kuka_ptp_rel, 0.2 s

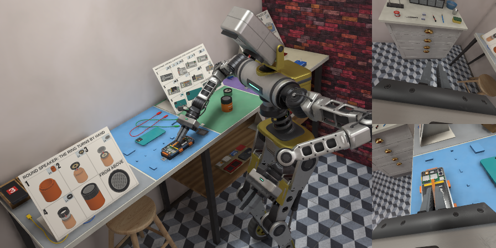R joints -29 63 -4 129 -157 30 32, 394 -271 55, 76 28 -59, 35 -94 0, 7. L joints 56 104 -65 122 -126 34 48, 450 453 227, 80 7 -59, 9 -100 0, 14. Torso joints 437. Base. Camera 877 1229 1125, -28 -80 -53, -90 41 -13

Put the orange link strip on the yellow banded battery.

R: PTP_REL {A1 0.22, A2 -1.73, A3 -0.24, A4 -0.81, A5 0.64, A6 -0.12, A7 -2.33}
R: GRIP(7.1)
L: PTP_REL {A1 0.01, A2 0.03, A3 0.07, A4 0.02, A5 0.11, A6 0.04, A7 -0.08}
